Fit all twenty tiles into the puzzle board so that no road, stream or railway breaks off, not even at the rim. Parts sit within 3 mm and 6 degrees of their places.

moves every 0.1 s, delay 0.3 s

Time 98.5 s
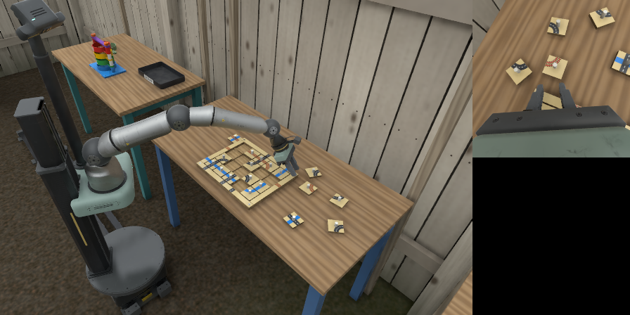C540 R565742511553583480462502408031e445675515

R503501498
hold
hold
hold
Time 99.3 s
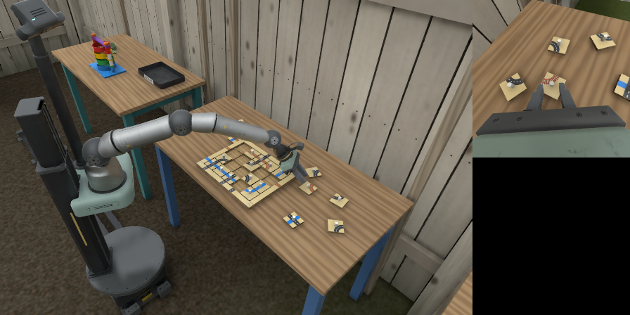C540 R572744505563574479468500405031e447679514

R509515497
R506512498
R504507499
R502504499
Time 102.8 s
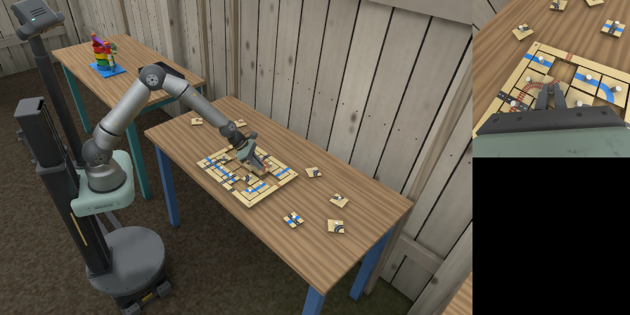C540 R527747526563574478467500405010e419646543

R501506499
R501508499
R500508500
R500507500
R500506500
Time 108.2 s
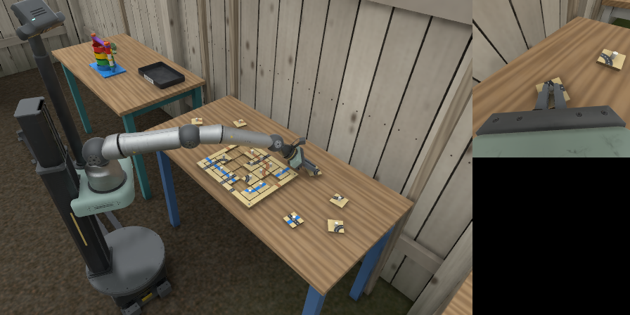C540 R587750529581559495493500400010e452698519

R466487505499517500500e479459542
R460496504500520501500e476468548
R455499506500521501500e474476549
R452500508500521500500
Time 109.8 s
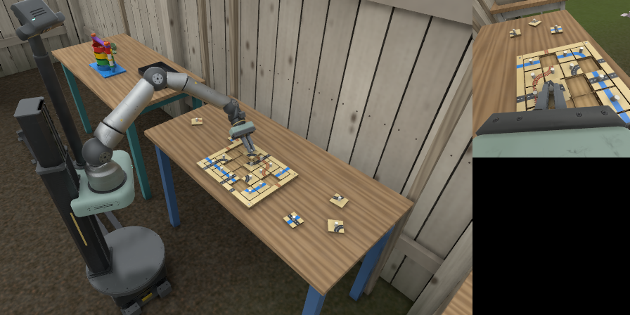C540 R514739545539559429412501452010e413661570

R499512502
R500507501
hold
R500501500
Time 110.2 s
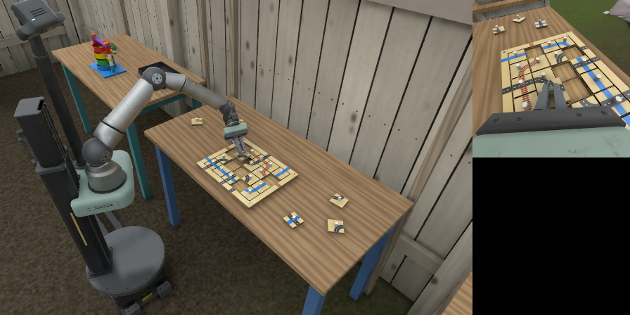C540 R506745548532559426408500460010e412663573

hold
hold
R500503500
R501506500
R501507500
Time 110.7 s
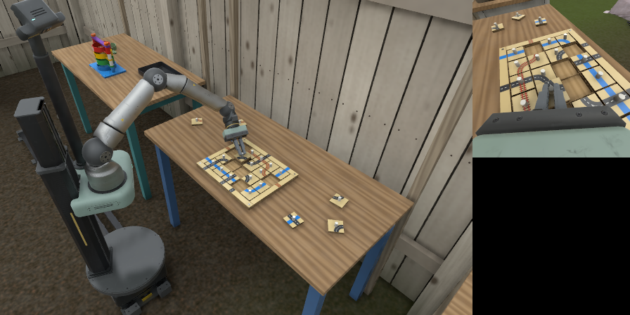C540 R506746548532559426408500460010e412664574

R500508499
R500507499
R500505500
R500503501
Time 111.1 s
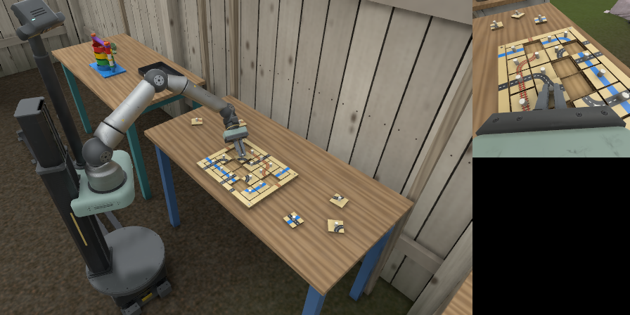C540 R506749548532559426408500460010e413666574

R500502500500500500521
hold
hold
hold
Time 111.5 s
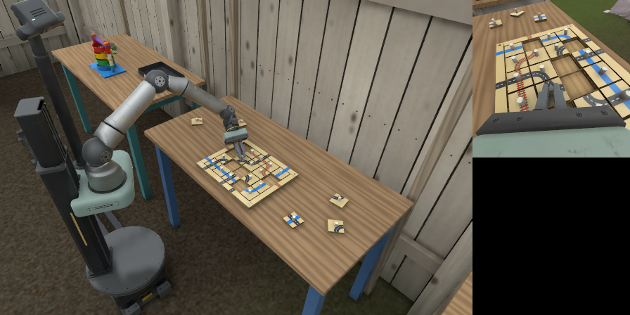C540 R506751548532559426408500460010e414667575

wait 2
R500494500
R500486501
R500478504501499501500
R500473509502498502500e492484495
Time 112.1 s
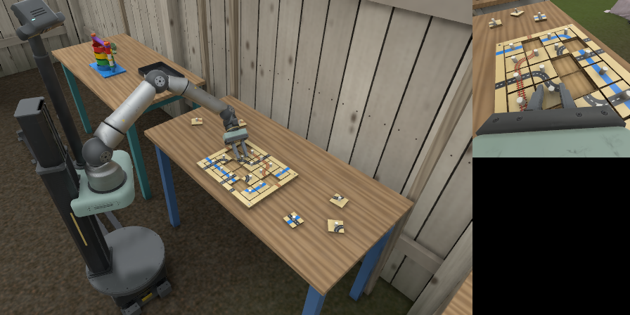C540 R506751548532559426408500460031e414667575

R500473520504495505500e493484493
R499478533507492509500e497486490
R499487544509490512500
R498495551510489513500
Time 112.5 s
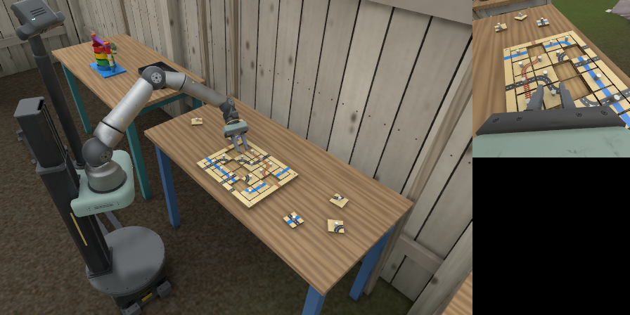C540 R506741551533561428409499458031e411662573

R498500554511487512500
R498501555511486512500
R498501557511486511500
R497502558511486510500
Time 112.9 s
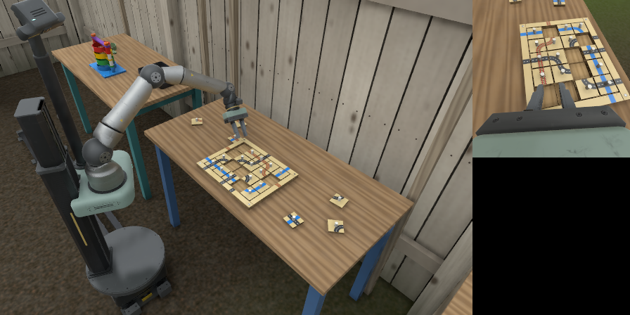C540 R506736571531576442418490443031e411658569

R496501559512485509500
R497504559512485508500
R497509557512485507500
R497514554511486506500
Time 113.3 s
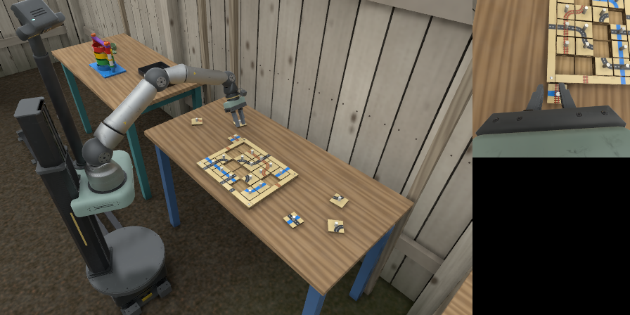C540 R504736597527589463434489425031e415662568

R497516544509488504500
R498517533507491503500
R499513520504495502500
R500508510502497501500
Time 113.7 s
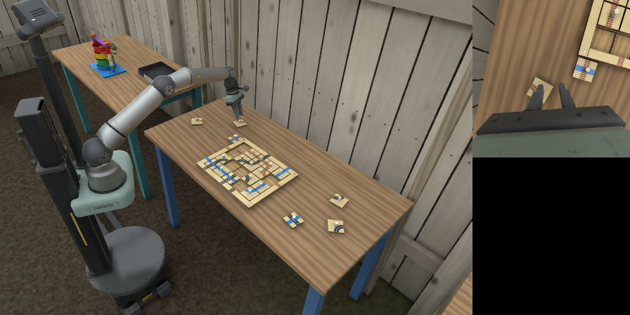C540 R503740621524596483453496412031e420671571

R499503504
hold
hold
hold
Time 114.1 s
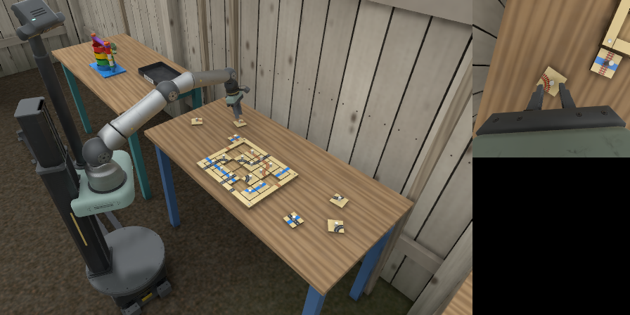C540 R502745628522597490460500408031e423679573

R502506499
R504513498
R504517497
R502518498
R501514499
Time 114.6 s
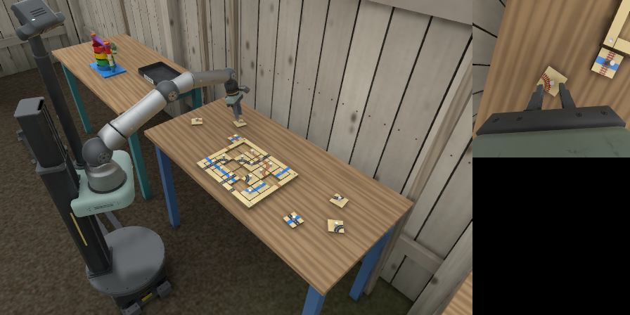C540 R502746628522597490460500408031e423679573

R501508499
hold
R500501500
R500500500500500500469
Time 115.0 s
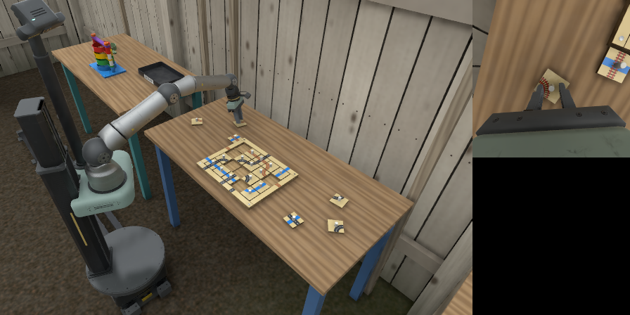C540 R503753628522597490460500408031e424682573

hold
R500500500
hold
hold
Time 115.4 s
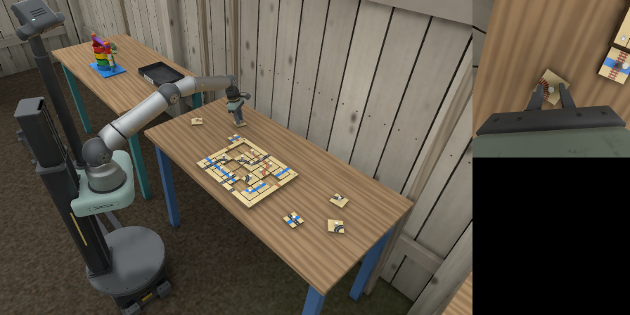C540 R504754627522597490460500408019e424682573

hold
R500494500
R500486500
R499478496
R499474490500499500500
R497475476500498500500
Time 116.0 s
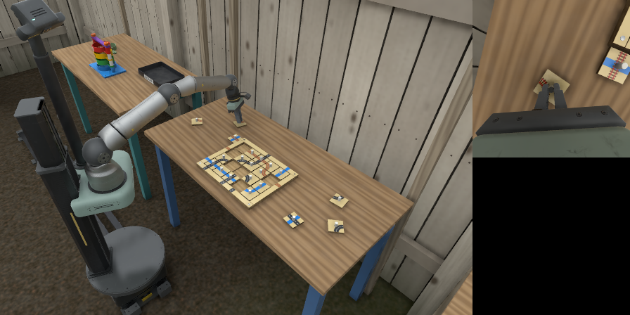C540 R504753627522597490460500408010e424682573

R496480462500496500500e487450477
R494487450500495500500
R493496444500495500500
R493500441500494501500
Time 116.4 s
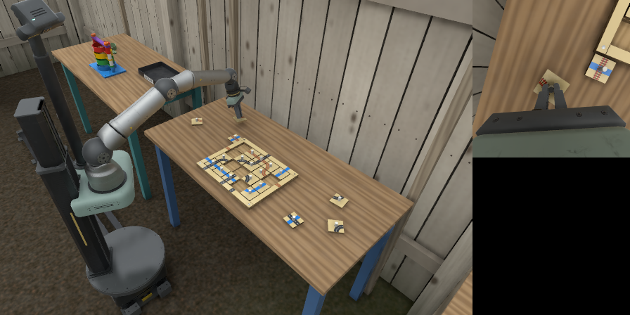C540 R503743622523597491461500408010e422671569

R492500441500494501500
R493500441499494500500
R493500443499494500500
R493501446500494500500
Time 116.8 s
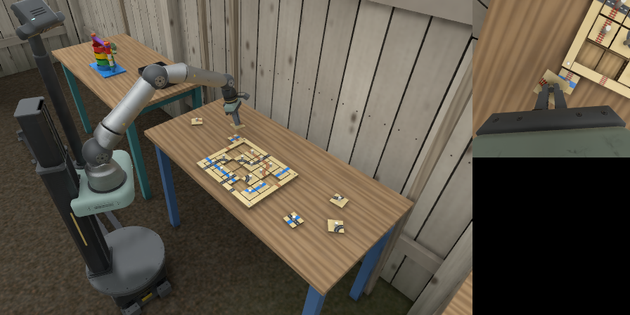C540 R500740599523597493469501405010e417651555

R494503452500495500500
R495507463500497501500
R496511475500498501500
R499513487
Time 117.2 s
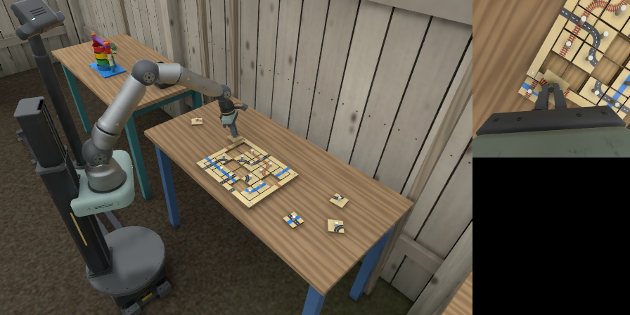C540 R497740574524597495478501402010e412640540

R500513494
R500510499
R500506500
hold
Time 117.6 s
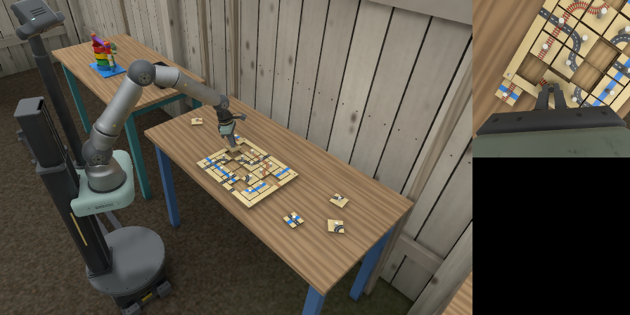C540 R496744562524597496482501402010e412637534

hold
R499500500500499500500
hold
hold
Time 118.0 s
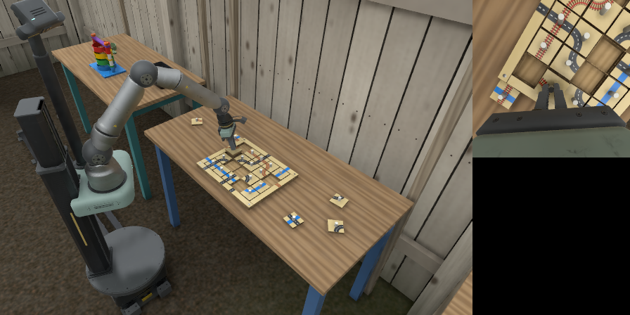C540 R496747561524597496482500402010e414639535

R501503499
R501505499e501503505
R501507499e501503505
R500508500
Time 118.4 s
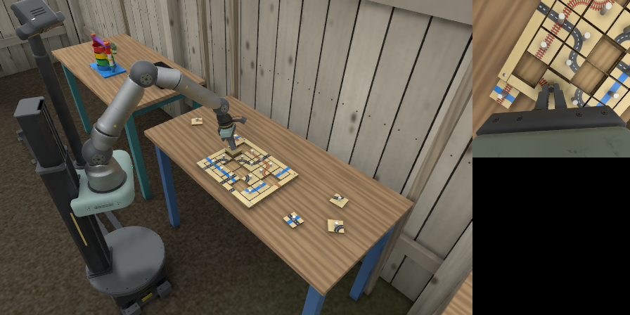C540 R496747561524597496483500402010e413638535

R501507499
R501505500
R500503500
R500502500500500500521
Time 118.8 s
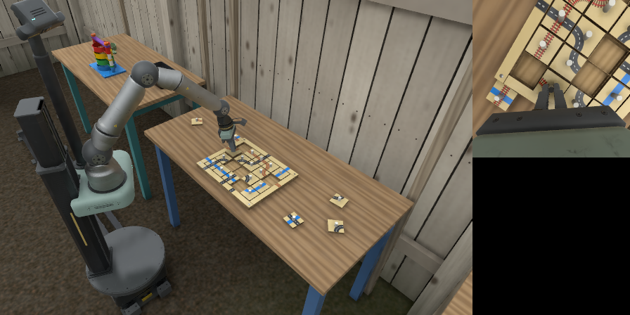C540 R496750561524597496483500402010e414640536

hold
hold
hold
hold
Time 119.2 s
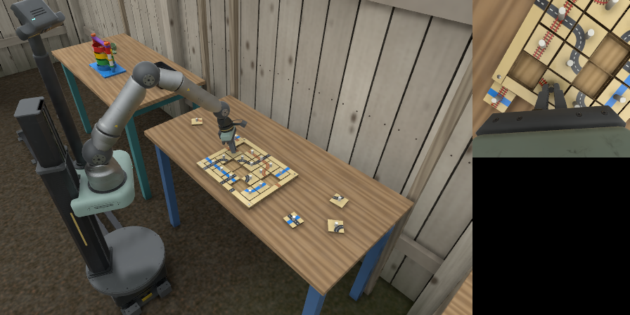C540 R496752561524597496483500402010e415640536

hold
R500494500
R499486500
R497478503
R494474509500499501500
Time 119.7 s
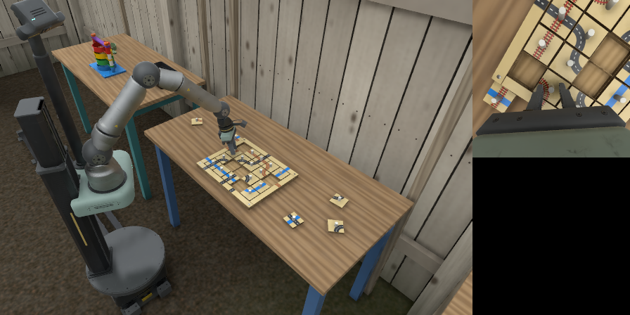C540 R496752561524597496483500402031e415640536

R485477521499497502500
R476482533499495503500
R469490544499493504500
R465496548499493505500
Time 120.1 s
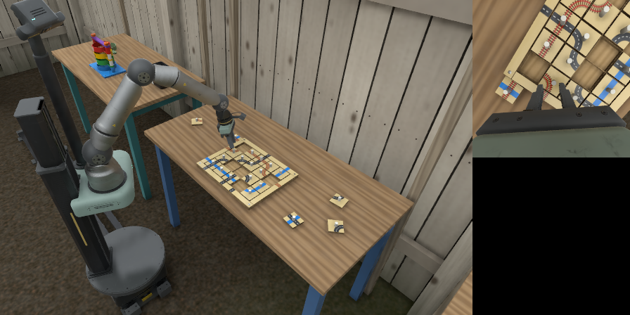C540 R494742564523597496484500401031e411637535

R463500551500493506500
R463500551500492506500
R464500551500492505500
R463501551500493505500e494506522
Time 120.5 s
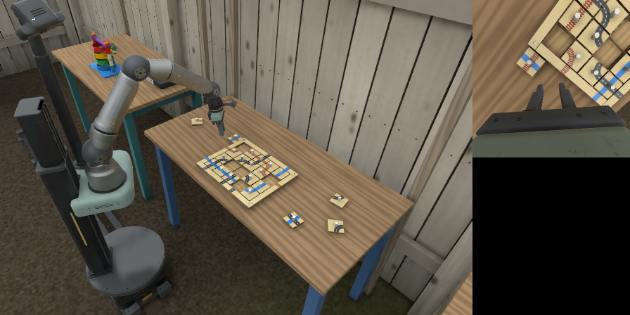C540 R480738583517598497494498400031e406635540

R463501551500493505500
R463503551500492505500
R465507549501493505500
R467511546501493505500
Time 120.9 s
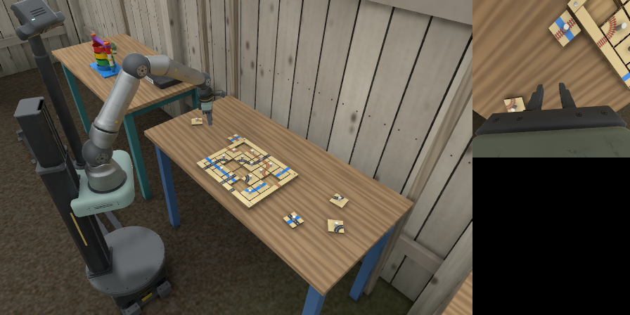C540 R464739605510600498505498400031e403637548

R473513537501494504500
R480513527501496503500
R488510516
R495506508500499501500
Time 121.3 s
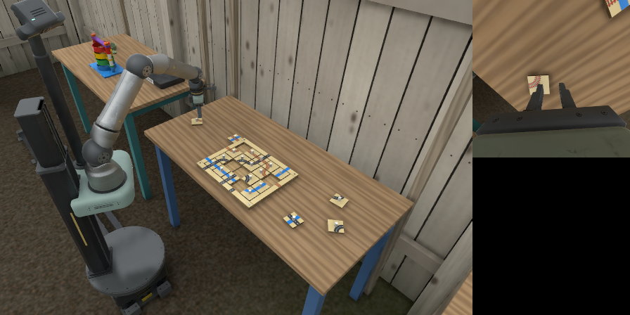C540 R449742626503600499516499401031e403642558

R498503503
R500501500
hold
hold
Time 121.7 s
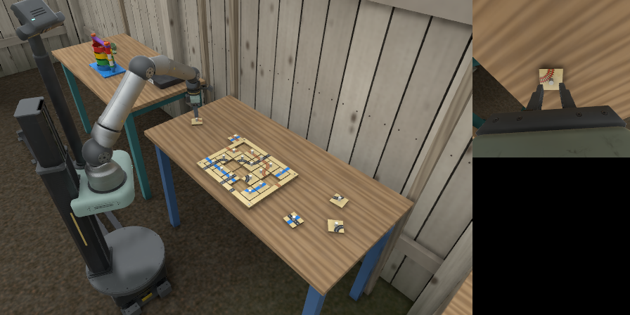C540 R444746632500600500519500402031e404646563

R500506500
R500512500
R500517500
R500518500
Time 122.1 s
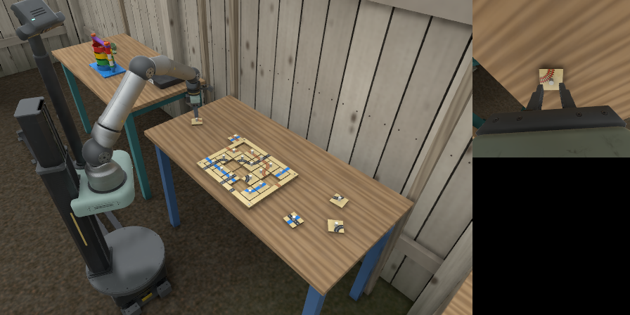C540 R444746632500600500519500402031e404646563

R500513500
R500508500
hold
hold
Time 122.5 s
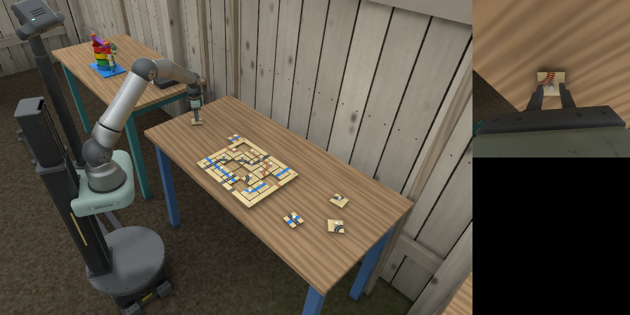C540 R444753632500600500519500402031e405648564

R500500500500500500469
hold
hold
hold
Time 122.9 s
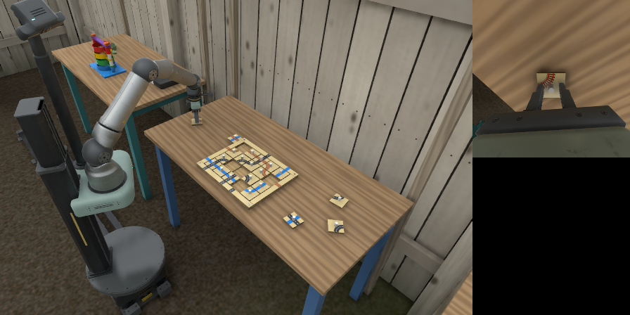C540 R444755632500600500519500402031e406649565

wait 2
R500493500
R501485499e494493497
R503477497501503500500
R506474494500507500500
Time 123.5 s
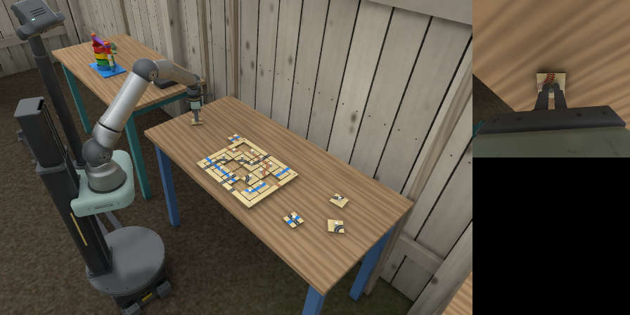C540 R444755632500600500519500402010e406649565

R514474486500517500500
R523479478500526500500
R530488471500534500500
R534496468500539500500
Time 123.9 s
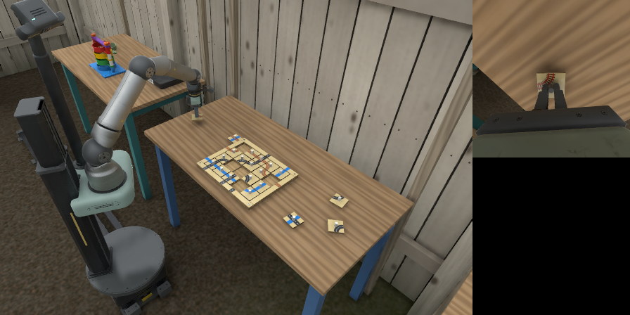C540 R445746631500600500514500401010e403645562

R535500466500540500500
R535500466500540500500
R535500466499541500500
R535500466499541500500e507504498
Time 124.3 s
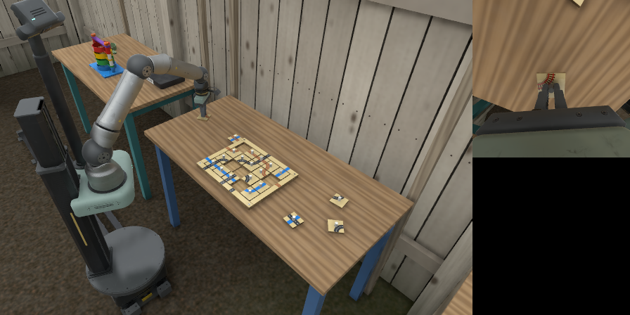C540 R458740619500600500466501406010e404642557

R535500466500541500500e508505498
R535500466500541500500e511506497
R536500466500540500500e513508497
R536500466500540500500e514510497
